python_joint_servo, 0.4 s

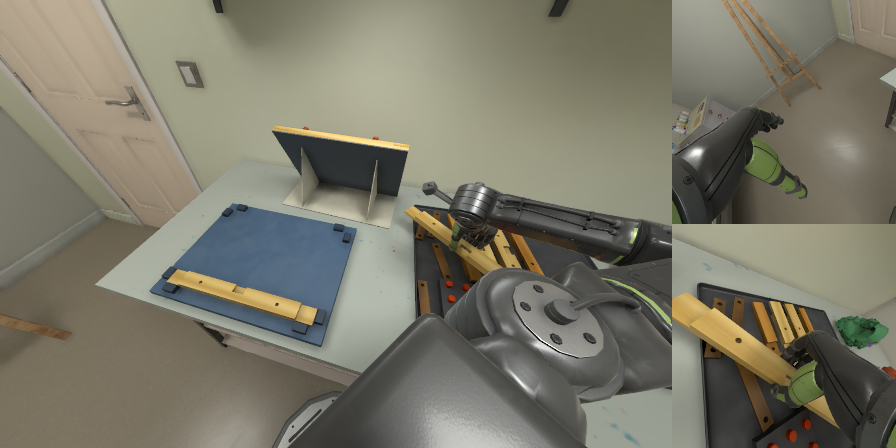R joints 92 121 -105 134 45 -94 108, 184 -558 80, -2 0 -100, -5 -100 0, 34, tips 15 23 124, 20 72 125, 4 72 125, -13 72 122, -28 69 109. L joints 34 115 10 112 99 -100 52, 296 448 422, 0 0 -100, -82 -57 0, 96, tips 15 12 123, 21 -106 124, 4 -106 125, -13 -107 122, -28 -104 102. Torso joints 377. Base. Head -38 45. Camera 82 -51 548, 56 -44 -71, -62 -78 0
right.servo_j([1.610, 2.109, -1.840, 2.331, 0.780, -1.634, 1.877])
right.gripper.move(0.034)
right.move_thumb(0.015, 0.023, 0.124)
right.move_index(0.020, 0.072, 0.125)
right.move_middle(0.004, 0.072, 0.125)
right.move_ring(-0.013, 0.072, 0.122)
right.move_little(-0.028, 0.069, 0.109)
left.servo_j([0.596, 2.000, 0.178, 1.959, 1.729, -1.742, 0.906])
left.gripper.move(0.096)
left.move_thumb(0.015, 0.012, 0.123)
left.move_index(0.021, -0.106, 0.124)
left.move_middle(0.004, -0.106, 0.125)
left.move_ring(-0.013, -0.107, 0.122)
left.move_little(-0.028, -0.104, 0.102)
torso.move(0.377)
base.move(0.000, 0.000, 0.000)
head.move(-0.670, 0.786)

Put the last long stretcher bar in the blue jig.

right.servo_j([1.590, 1.834, -1.852, 2.410, 0.773, -1.662, 1.936])
right.gripper.move(0.019)
right.move_thumb(0.015, 0.048, 0.117)
right.move_index(0.020, 0.058, 0.122)
right.move_middle(0.004, 0.064, 0.123)
right.move_ring(-0.012, 0.068, 0.121)
left.servo_j([0.600, 1.999, 0.176, 1.961, 1.729, -1.744, 0.906])
